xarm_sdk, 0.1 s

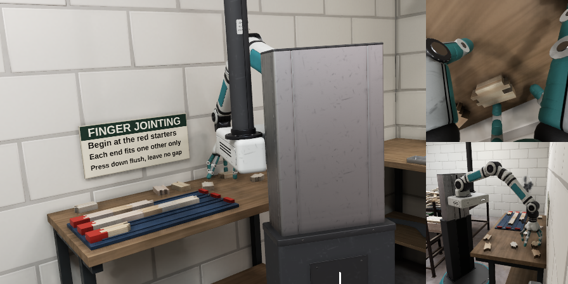R 705 93 25, 0 0 -100, 91 41 0, 116, tips 0 -64 147, 112 -36 130, 39 54 147, -39 54 147, -113 -36 129. Base. Camera -995 413 439, 98 -16 -15, -17 -98 -7
arm.set_servo_cartesian([705.2, 92.9, 25.2, 179.8, 0.2, 114.4])
arm.set_gripper_position(623)
arm.move_thumb(0.0, -64.2, 146.7)
arm.move_index(112.4, -36.2, 129.7)
arm.move_middle(39.2, 53.7, 146.5)
arm.move_ring(-39.4, 54.1, 146.9)
arm.move_little(-112.6, -36.4, 129.3)
base.move(0.0, 0.0, 0.0)

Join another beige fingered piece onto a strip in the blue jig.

arm.set_servo_cartesian([706.8, 92.6, 41.0, 179.9, 0.1, 114.4])
arm.set_gripper_position(527)
arm.move_thumb(0.0, -55.2, 146.7)
arm.move_index(113.5, -36.5, 129.0)
arm.move_middle(32.2, 44.7, 146.5)
arm.move_ring(-33.4, 46.1, 146.9)
arm.move_little(-112.0, -36.7, 129.9)
base.move(-0.2, 0.1, 0.0)
